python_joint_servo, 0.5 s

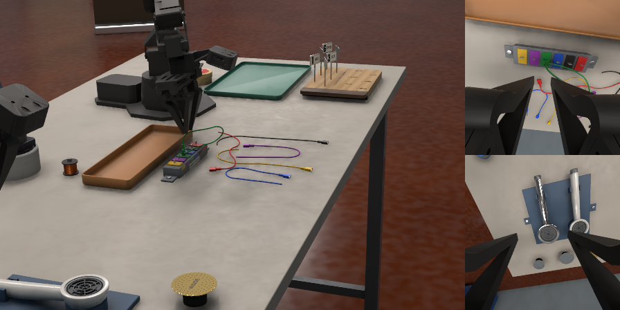R joints 0 -4 99 1 85 0, 395 -469 199, -1 1 -100, 1 100 1, 66. L joints 56 10 105 -8 61 71, 302 151 84, 14 0 -99, -19 98 -3, 22. Camera 1020 -1024 542, -44 83 -35, 89 46 -3
right.servo_j([-0.003, -0.066, 1.732, 0.010, 1.490, 0.006])
right.gripper.move(0.066)
left.servo_j([0.980, 0.178, 1.829, -0.133, 1.056, 1.235])
left.gripper.move(0.022)

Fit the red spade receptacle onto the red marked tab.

left.servo_j([0.603, 0.527, 1.473, 0.460, 1.453, 0.857])
